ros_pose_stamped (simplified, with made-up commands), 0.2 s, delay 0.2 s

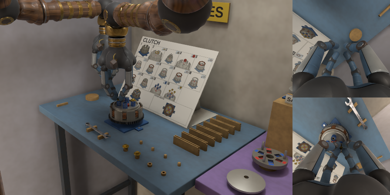R 500 405 932, 0 0 -100, -6 100 0, 13, tips 0 -16 179, 16 0 179, 0 16 178, -16 0 179. L 614 642 933, 0 0 -100, -100 6 0, 26, tips 0 23 179, 23 0 179, 0 -23 179, -23 0 179. Base. Camera -71 -396 1307, 62 70 -36, 75 -66 1
right_pose: {position: {x: 0.5003, y: 0.4050, z: 0.9323}, orientation: {x: -0.029, y: 1.000, z: -0.001, w: 0.000}}
right_gripper: {position: 0.0125}
right_thumb: {thumb_x: 0.0000, thumb_y: -0.0160, thumb_z: 0.1786}
right_index: {index_x: 0.0159, index_y: 0.0002, index_z: 0.1788}
right_middle: {middle_x: -0.0001, middle_y: 0.0161, middle_z: 0.1784}
right_ring: {ring_x: -0.0164, ring_y: 0.0000, ring_z: 0.1788}
left_pose: {position: {x: 0.6140, y: 0.6423, z: 0.9332}, orientation: {x: -0.687, y: 0.726, z: 0.002, w: 0.001}}
left_gripper: {position: 0.0261}
left_thumb: {thumb_x: 0.0000, thumb_y: 0.0228, thumb_z: 0.1791}
left_index: {index_x: 0.0234, index_y: 0.0002, index_z: 0.1788}
left_middle: {middle_x: 0.0000, middle_y: -0.0229, middle_z: 0.1788}
left_ring: {ring_x: -0.0232, ring_y: 0.0003, ring_z: 0.1787}
base: {forward: 0.0000, left: 0.0000, turn_left: 0.000}

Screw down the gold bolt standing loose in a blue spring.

right_pose: {position: {x: 0.4998, y: 0.4050, z: 0.9324}, orientation: {x: -0.417, y: 0.909, z: 0.002, w: -0.002}}
right_gripper: {position: 0.0124}
right_thumb: {thumb_x: 0.0000, thumb_y: -0.0157, thumb_z: 0.1794}
right_index: {index_x: 0.0160, index_y: 0.0003, index_z: 0.1788}
right_middle: {middle_x: -0.0002, middle_y: 0.0162, middle_z: 0.1784}
right_ring: {ring_x: -0.0165, ring_y: 0.0001, ring_z: 0.1788}
left_pose: {position: {x: 0.6139, y: 0.6423, z: 0.9333}, orientation: {x: -0.687, y: 0.726, z: 0.001, w: 0.001}}
left_gripper: {position: 0.0266}
left_thumb: {thumb_x: 0.0000, thumb_y: 0.0225, thumb_z: 0.1787}
left_index: {index_x: 0.0235, index_y: 0.0002, index_z: 0.1786}
left_middle: {middle_x: 0.0000, middle_y: -0.0233, middle_z: 0.1789}
left_ring: {ring_x: -0.0228, ring_y: 0.0003, ring_z: 0.1787}
